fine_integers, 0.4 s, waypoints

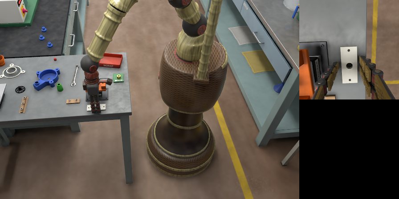R 500 367 872, 1 1 -100, -23 97 1, 52. Base. Camera 140 1290 1974, 6 -67 -74, -99 -11 2
49965,36694,87238,-3597,31058,206,5154,0,0,0

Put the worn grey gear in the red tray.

49929,36373,94639,2143,31191,295,2658,1,5,0
